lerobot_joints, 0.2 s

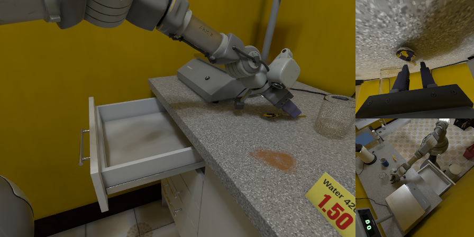R joints 17 77 -39 56 19 10 30, 653 -513 936, 38 -68 -63, 87 49 0, 30. Torso joints 184. Camera 48 -405 1199, 80 33 -50, 39 -92 1
{"j1.pos": 17.4, "j2.pos": 77.3, "j3.pos": -39.3, "j4.pos": 55.6, "j5.pos": 18.7, "j6.pos": 10.2, "j7.pos": 30.4, "grip.pos": 32, "t1.pos": 184.3}

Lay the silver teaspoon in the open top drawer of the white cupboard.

{"j1.pos": 17.3, "j2.pos": 78.0, "j3.pos": -39.4, "j4.pos": 55.4, "j5.pos": 18.9, "j6.pos": 10.0, "j7.pos": 30.7, "grip.pos": 32, "t1.pos": 184.3}
